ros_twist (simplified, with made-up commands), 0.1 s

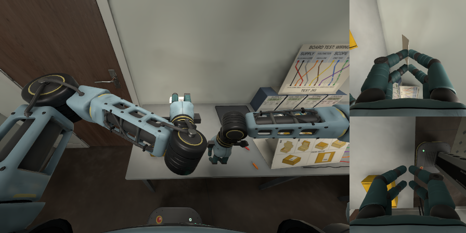R 344 -174 959, 0 0 -100, -100 0 0, 3, tips 19 -10 131, 19 9 131, -19 10 131, -19 -10 131. L 442 -18 1186, 95 0 -31, 31 0 95, 0, tips 18 6 130, 19 -5 130, -19 -5 130, -19 6 130. Base. Head 0 48. Camera 134 1 1458, 67 0 -75, 0 -100 0

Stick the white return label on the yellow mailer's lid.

right_twist: {linear: {x: 0.000, y: 0.000, z: 0.000}, angular: {x: 0.00, y: 0.00, z: 0.00}}
right_gripper: {position: 0.003}
right_thumb: {thumb_x: 0.000, thumb_y: 0.000, thumb_z: 0.000}
right_index: {index_x: 0.000, index_y: 0.000, index_z: 0.000}
right_middle: {middle_x: 0.000, middle_y: 0.000, middle_z: 0.000}
right_ring: {ring_x: 0.000, ring_y: 0.000, ring_z: 0.000}
left_twist: {linear: {x: 0.000, y: 0.000, z: 0.000}, angular: {x: 0.00, y: 0.00, z: 0.00}}
left_gripper: {position: 0.000}
left_thumb: {thumb_x: 0.000, thumb_y: 0.000, thumb_z: 0.000}
left_index: {index_x: 0.000, index_y: 0.000, index_z: 0.000}
left_middle: {middle_x: 0.000, middle_y: 0.000, middle_z: 0.000}
left_ring: {ring_x: 0.000, ring_y: 0.000, ring_z: 0.000}
cmd_vel: {linear: {x: 0.002, y: 0.085}, angular: {z: 0.02}}
head: {pan: 0.00, tilt: 0.00}
